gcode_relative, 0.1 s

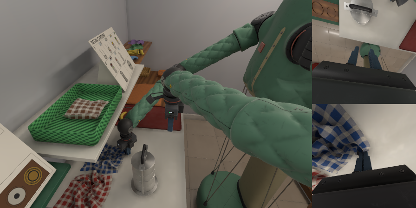R 808 165 18, 0 0 -100, -61 -79 0, 1. L 568 300 373, -1 -1 -100, 0 -100 1, 30. Base. Camera 574 843 827, 9 -84 -54, -99 -12 2

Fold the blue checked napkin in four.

T1 G91 G1 X-1.8 Y-4.1 Z5.1 A0.0 B0.0 C0.0 S0.0
